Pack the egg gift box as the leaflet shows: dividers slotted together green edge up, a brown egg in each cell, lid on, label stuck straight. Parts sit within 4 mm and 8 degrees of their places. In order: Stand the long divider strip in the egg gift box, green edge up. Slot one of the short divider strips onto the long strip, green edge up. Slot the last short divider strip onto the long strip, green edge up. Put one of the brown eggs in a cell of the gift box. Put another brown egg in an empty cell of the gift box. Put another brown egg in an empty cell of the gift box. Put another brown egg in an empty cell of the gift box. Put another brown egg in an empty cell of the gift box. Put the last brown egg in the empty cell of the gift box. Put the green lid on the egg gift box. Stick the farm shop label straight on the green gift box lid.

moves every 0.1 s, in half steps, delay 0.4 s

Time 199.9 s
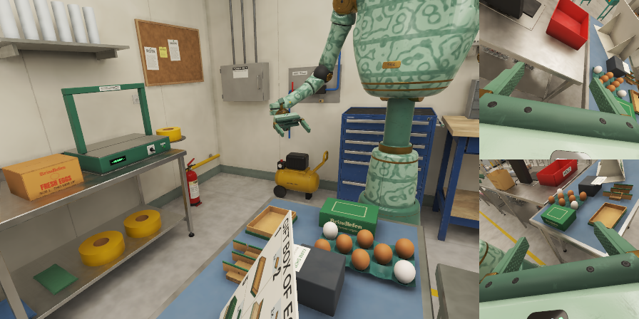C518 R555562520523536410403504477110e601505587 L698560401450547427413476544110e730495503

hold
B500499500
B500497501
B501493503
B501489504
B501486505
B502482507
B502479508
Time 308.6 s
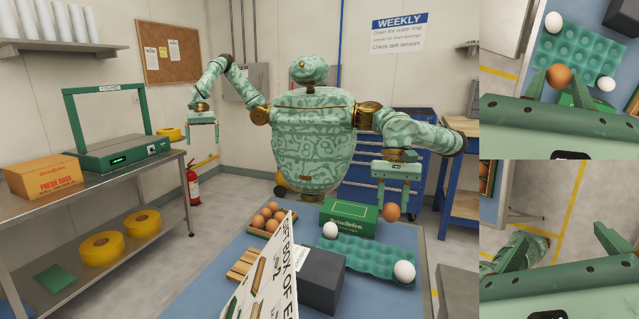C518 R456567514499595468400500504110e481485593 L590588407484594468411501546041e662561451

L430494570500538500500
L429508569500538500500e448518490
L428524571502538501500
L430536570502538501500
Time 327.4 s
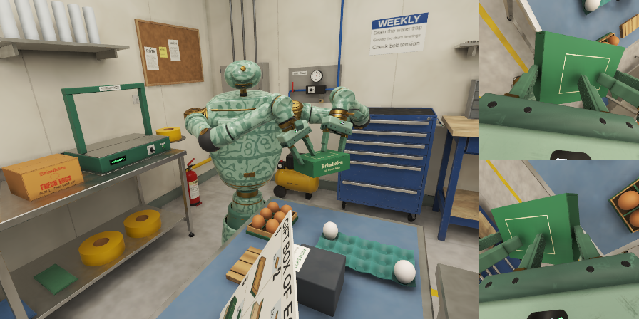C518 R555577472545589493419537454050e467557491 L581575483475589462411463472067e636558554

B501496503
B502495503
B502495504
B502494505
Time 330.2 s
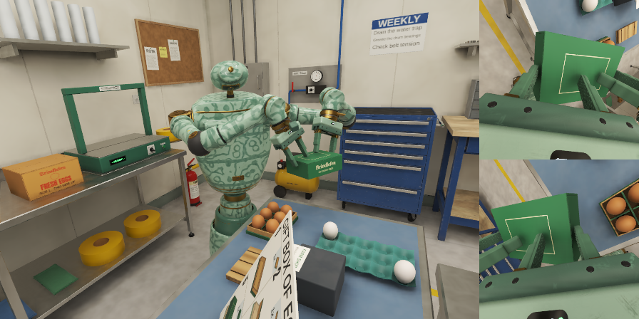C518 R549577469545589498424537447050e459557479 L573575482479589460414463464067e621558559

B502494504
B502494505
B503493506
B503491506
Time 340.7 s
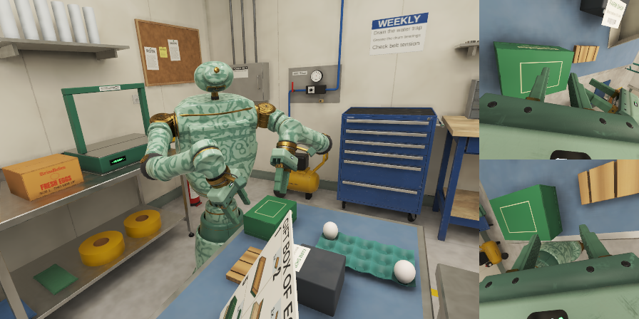C518 R490599420537590522452539421066e420568456 L526590435473578444451439438032e578578518

L500496407479498523500
L502496427483498518500
L500496449488498512500
L501498475492498505500
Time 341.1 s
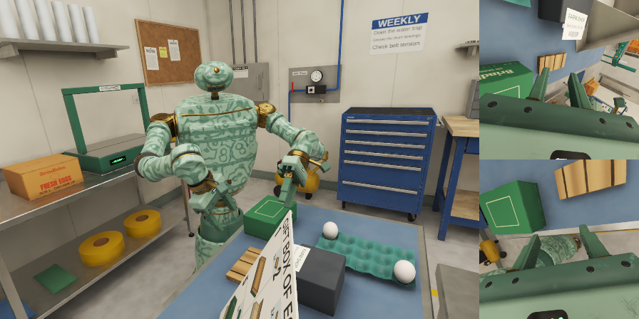C518 R482599414537590522452539421066e417567456 L525589410459562433463422450032e567581510

L500498493
hold
hold
hold
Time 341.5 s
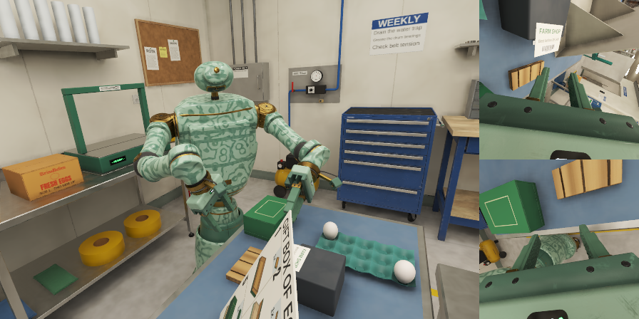C518 R482599414537590522452538421066e417567456 L526588396452550428473413458032e560580505

hold
hold
R499498502
hold
hold
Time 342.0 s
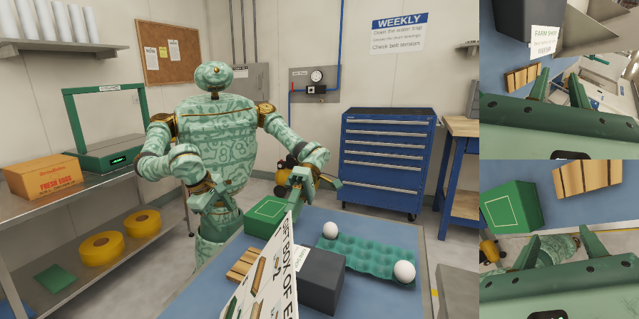C518 R482599414537590522452538421066e417567456 L526588396453549427473413459032e560580505

L501510503499500502500
L505522503496498502500
L507536504493496503500
L509546505492496505500
L506552501492496505500
L503548495493496503500
L494532487
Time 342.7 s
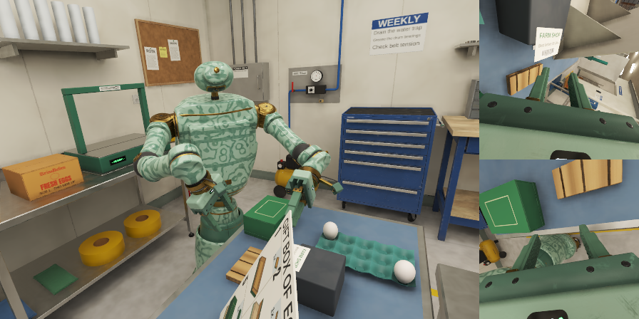C518 R482599414537590522452538421066e417567456 L526592396453547425475412460032e560584507

L488516481497498501500
L486502480
L489500484
L494500490
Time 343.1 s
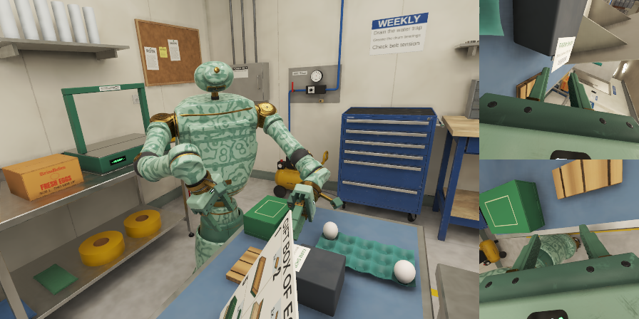C518 R482599414537590522452538421066e417567456 L527602395453543422478410464032e557589509

hold
hold
L501496503500500500468
L499498502
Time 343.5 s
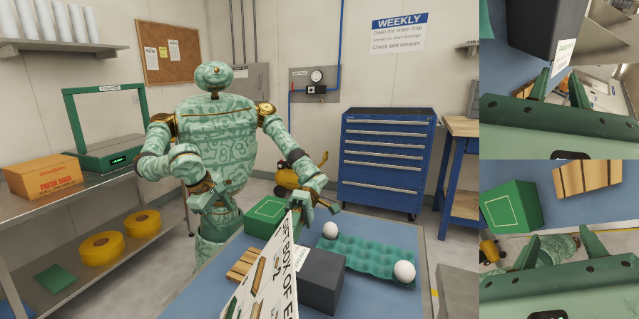C518 R482599414537590522452538421066e417567456 L525603391454542422478409464032e554587506

hold
hold
hold
L498498499
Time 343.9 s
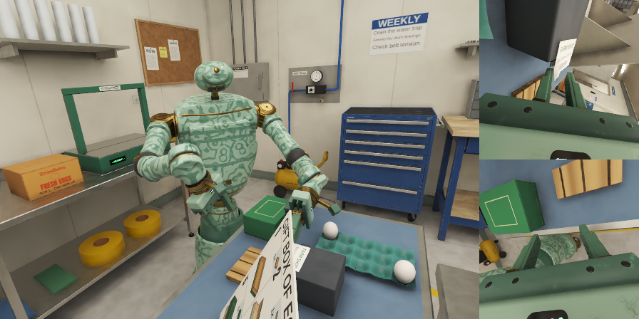C518 R482599414537590522452538421066e417567456 L525603392454542422478409464000e554587507

hold
L498496499
hold
L498494499
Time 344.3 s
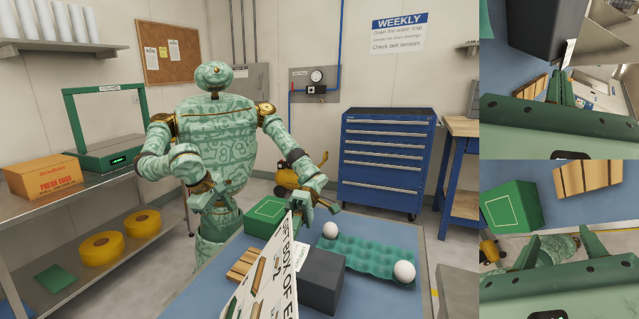C518 R482599414537590522452538421066e417567456 L525603392454542422478409464000e554587507

L499494497
hold
L498498499
hold
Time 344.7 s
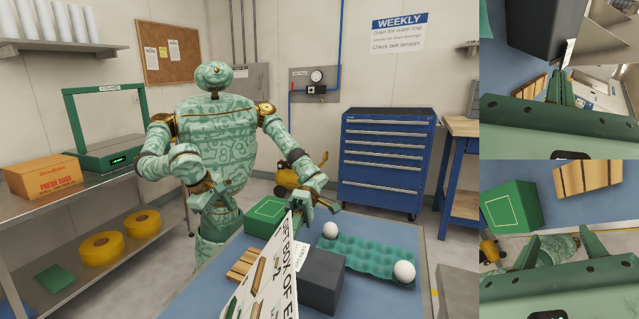C518 R482599414537590522452538421066e417567456 L525602392454542422478409464000e554587507

L499498502
L499496502
L498484499503500499500
L495468497504500498500
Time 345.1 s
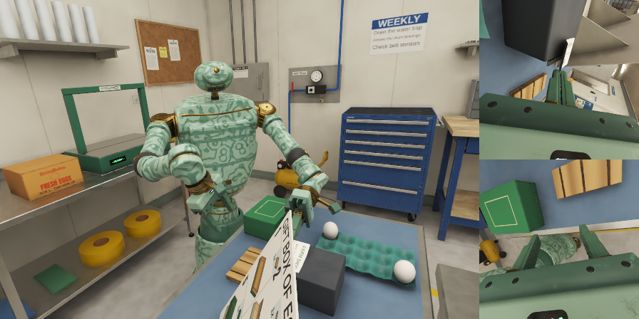C518 R482599414537590522452538421066e417567456 L525602391454542422478409464000e554587506

L492444498504500498500
L492428505
L495428536501500498500
L497438575
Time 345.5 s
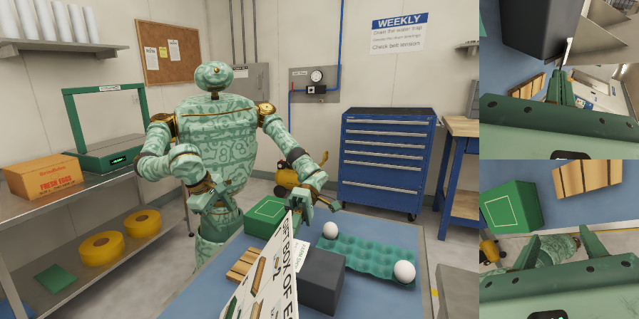C518 R482599414537590522452538421066e417567456 L525600391454543422478410463000e554586506

L499452599500502500500
L498460606502504501500e558526555
L497470607e552524557
L494480608502504501500
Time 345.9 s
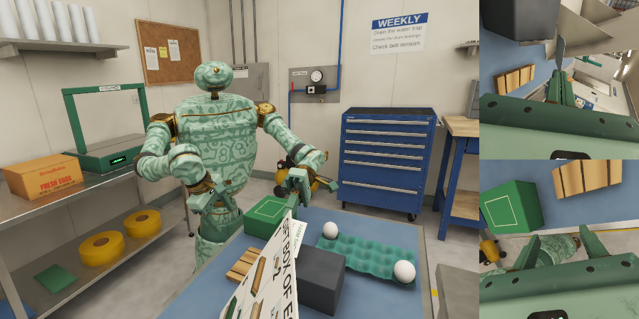C518 R482599414537590522452539421066e417567456 L523585398455545423477411462000e561583508

L496490609
L495498611500504500500
L494504613500506500500
L492512607e538516574
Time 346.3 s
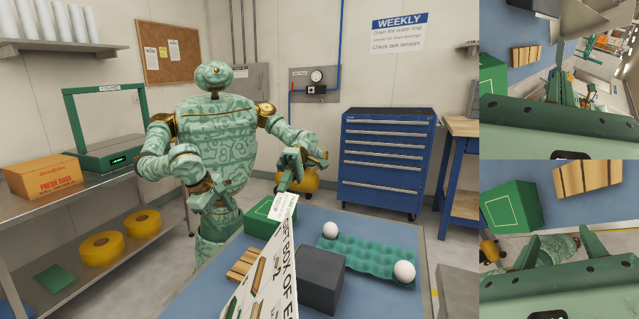C518 R482599414537590522452539421066e417567456 L522578421454545423476411462000e573588521

L491528593502504501500e525522571
L488542574502506501500e515524565
L489542549
L492534530
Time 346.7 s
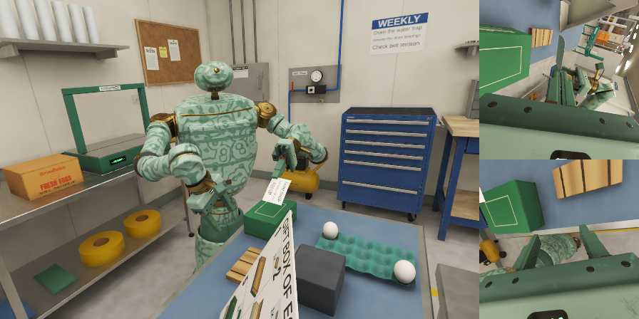C518 R482599414537590522452538421066e417567456 L521578441453545424476411463000e581591532

L496520514
hold
hold
hold
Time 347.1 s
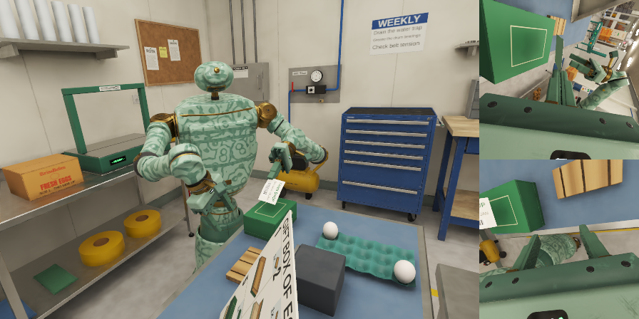C518 R482599414537590522452538421066e417567456 L519587455451545425475411463000e585596547

L496512495503502499500
L490526489504502498500
L491536488505500496500
L493540491506500494500
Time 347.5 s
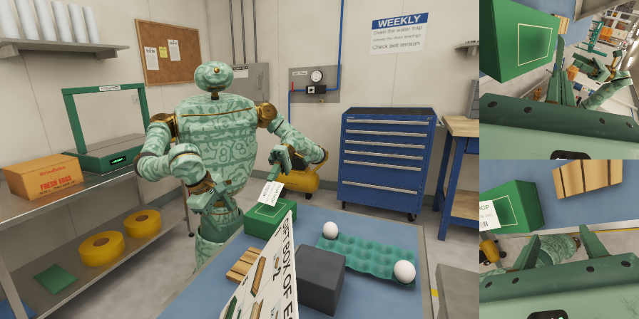C518 R482599414537590522452538421066e417567456 L519588455451545426475411463000e585596548

L500536500512500491500
L505528508519500488500
L504520509521500484500
L501516505522500483500
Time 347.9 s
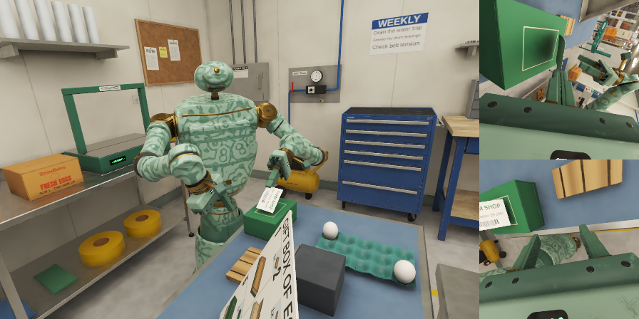C518 R482599414537590522452538421066e417567456 L518593453451548427473412460000e583598546

L501514503521500484500
L499514502519500488500
L499512502514500492500
L499508502510502494500
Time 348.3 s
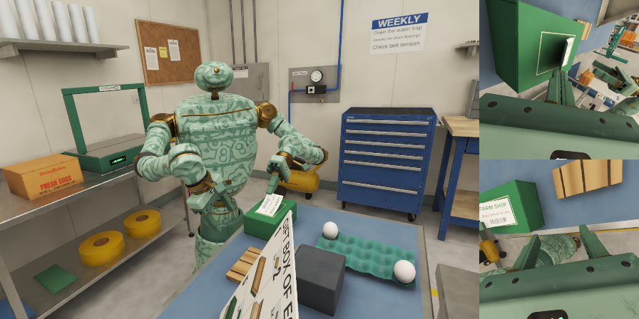C518 R482599414537590522452538421066e417567456 L518600454457563436464423448000e583594541

L499504502
hold
L499500502500500500500
hold
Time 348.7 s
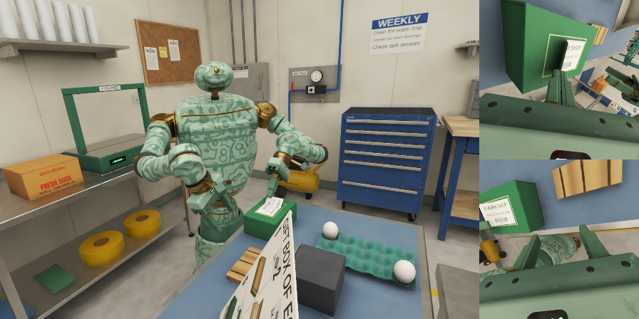C518 R482599414537590522452538421066e417567456 L518602454462572442460431440000e583592536

L499500502
hold
L499502502
hold
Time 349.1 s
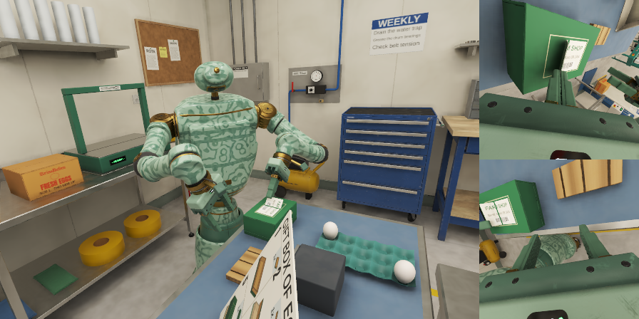C518 R482599414537590522452538421066e417567456 L518603454462573443459432440000e583591535

hold
L499502502500500500512
hold
hold
hold
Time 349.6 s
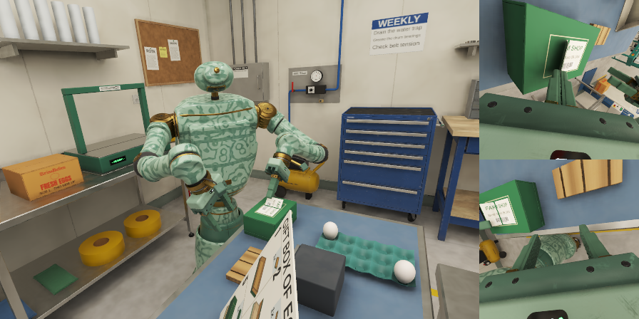C518 R482599414537590522452538421066e417567456 L518603454462573443459432440000e583591535

L501494505
L508488514
L514482523
L518480525e515490518
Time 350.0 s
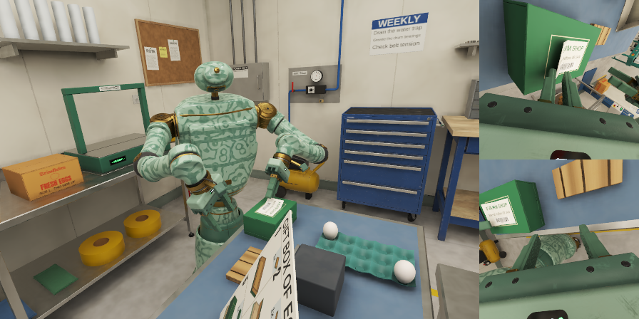C518 R482599414537590522452538421066e417567456 L518603454462573443459432440012e583591536

L512486519
L504494509
hold
L500498500
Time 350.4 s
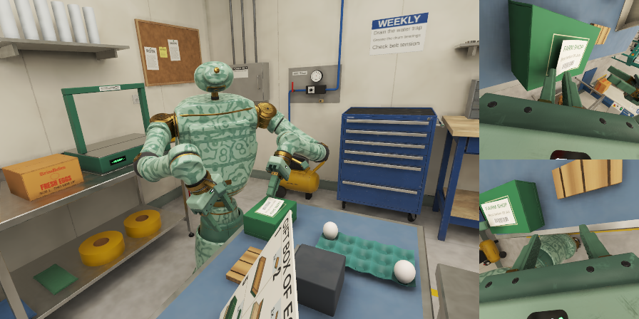C518 R482599414537590522452538421066e417567456 L520601457462573443459432440012e586589539

hold
L499498495
L493500480
L488502465
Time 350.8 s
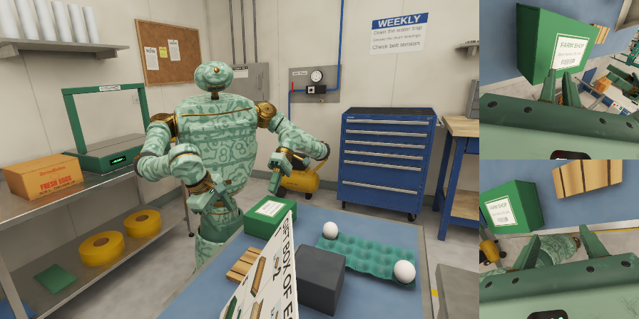C518 R482599414537590522452538421066e417567456 L522599459462573443459432440012e586589539

L485502454503500499500
L486502450
L485502447500500500500
L486508457
L491516469
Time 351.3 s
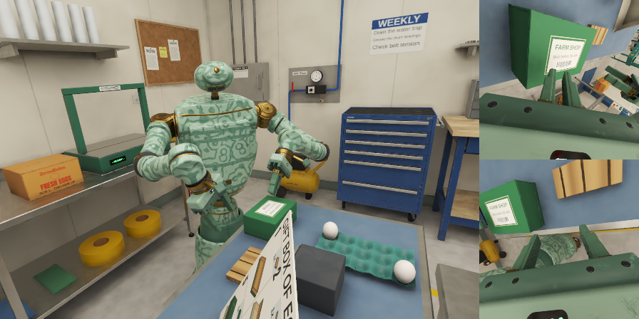C518 R482599414537590522452538421066e417567456 L520600454462573444459432439012e583589533

L496520484
L499518495
L500512500
hold
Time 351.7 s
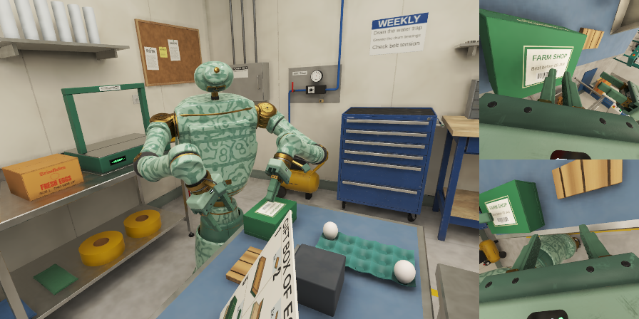C518 R482599414537590522452538421066e417567456 L518601444462574444459433439012e579590527

hold
L499506502
L499508502
hold
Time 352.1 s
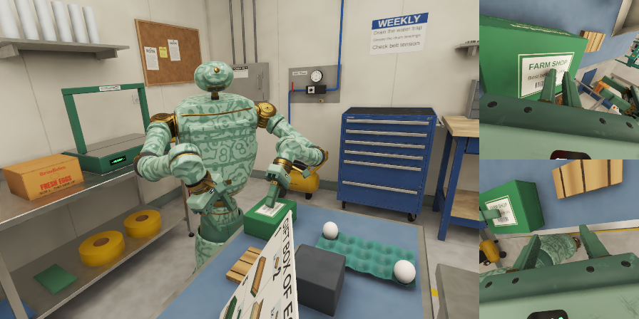C518 R482599414537590522452538421066e417567456 L517604442462573444459432439012e577591527

hold
L501494503
L502480508
L503460518
L505444531
L505434547e526470506
